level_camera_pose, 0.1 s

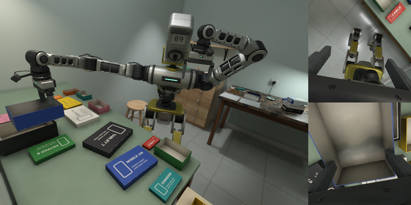R -466 349 630, 1 100 0, -79 1 62, 98. L 228 171 725, 0 100 0, -99 0 12, 110. Base. Camera 526, 5 41 91, 99 -11 0
R384587408501600500421501562098 L557543431500600500401500512110 B500500500

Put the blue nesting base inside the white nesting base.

R374591406501600500421501561102
